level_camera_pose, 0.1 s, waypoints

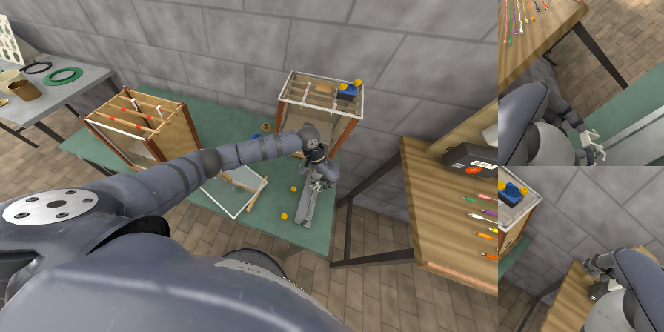R 491 145 219, 0 100 0, 36 0 93, 96, tips 15 -12 123, 21 106 124, 4 106 125, -13 107 122, -28 104 102. L 264 560 285, 0 100 0, -91 0 41, 6, tips 15 -30 124, 16 -58 125, 6 -44 65, -10 -41 58, -21 -40 52. Base. Head 21 56. Camera 1419, 0 83 55, 100 0 0
R623536305500600500536500593096t500500500i500500500m500500500r500500500l500500500 L566640321500600500409500541006t500500500i500500500m500500500r500500500l500500500 B500500500 E500500

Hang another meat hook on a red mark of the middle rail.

L565623321500600500408500540000t501489497i502510496m500500498 E499500
